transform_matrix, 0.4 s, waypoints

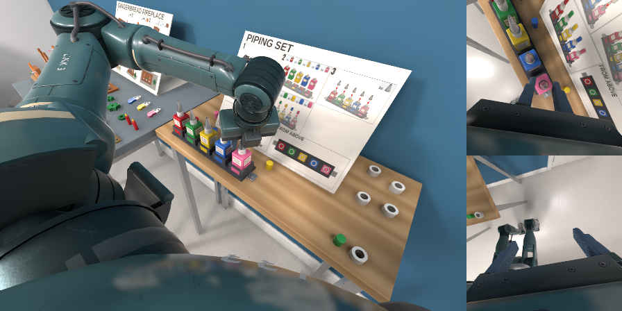R 287 -326 242, 0 0 -100, 0 -100 0, 110. L 376 280 103, 26 33 -91, 78 -62 -1, 33. Base. Camera 90 54 432, 52 47 -72, 67 -75 0
right matrix: 1.000 0.001 0.004 0.287 0.001 -1.000 0.000 -0.326 0.004 0.000 -1.000 0.242; gripper: 0.110
left matrix: 0.567 0.783 0.255 0.376 0.711 -0.621 0.330 0.280 0.417 -0.006 -0.909 0.103; gripper: 0.033
base: 0.000 0.000 0.000

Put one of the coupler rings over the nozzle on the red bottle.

right matrix: 1.000 -0.001 0.000 0.287 -0.001 -1.000 0.000 -0.326 0.000 0.000 -1.000 0.242
left matrix: 0.568 0.786 0.242 0.377 0.717 -0.618 0.323 0.279 0.404 -0.010 -0.915 0.108; gripper: 0.042
